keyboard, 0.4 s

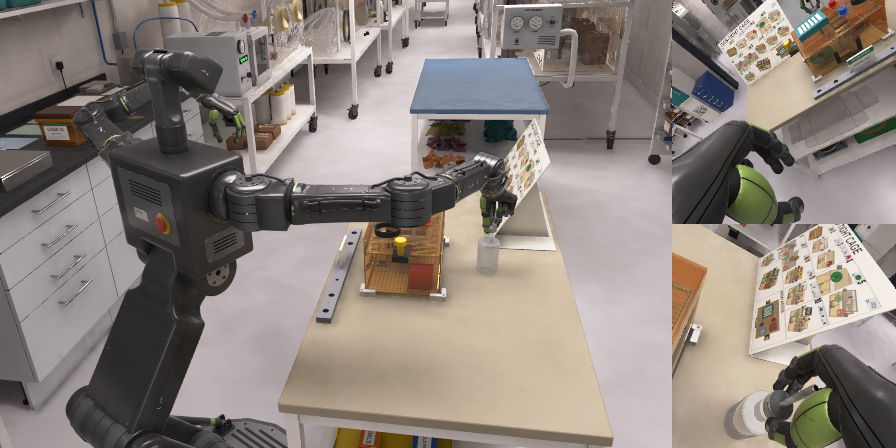R 366 708 1413, -3 100 1, 56 0 83, 26, tips 15 27 124, 24 68 125, 6 68 124, -10 43 56, -22 42 51. L -353 552 1766, 0 100 0, -100 0 1, 34, tips 15 -22 124, 24 -71 125, 6 -71 125, -10 -41 66, -22 -39 59. Base. Camera 1665, -2 44 90, 100 5 0

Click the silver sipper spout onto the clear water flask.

R> a1 f12 w1 i1 j1 x15
